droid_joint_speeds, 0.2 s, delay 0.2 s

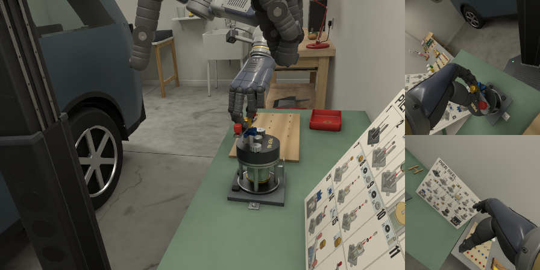R joints 93 49 -53 121 61 -100 1, 368 -392 1248, 0 0 -100, 100 0 0, 96, tips 15 -12 123, 21 106 124, 4 106 125, -13 107 122, -28 104 102. L joints 20 59 -89 69 98 -72 -83, 413 -12 1032, 0 -1 -100, 56 83 -1, 16, tips 16 -30 124, 24 -61 125, 6 -62 125, -10 -42 56, -22 -42 51. Torso joints 816. Base. Camera 387 -644 1288, -11 90 -42, 99 8 -8

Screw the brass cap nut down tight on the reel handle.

[0.00, 0.01, 0.01, 0.02, 0.01, -0.01, 0.01, 0.00, 0.000, 0.000, 0.000, 0.000, 0.000, 0.000, 0.000, 0.000, 0.000, 0.000, 0.000, 0.000, 0.000, 0.000, 0.000, 0.58, -0.13, -0.29, 0.73, -0.53, 0.84, 1.50, 0.78, 0.002, 0.022, 0.000, 0.001, -0.017, -0.001, 0.000, -0.016, 0.001, 0.000, 0.000, 0.000, 0.000, 0.000, 0.000, -0.002, 0.000, 0.000, 0.00]
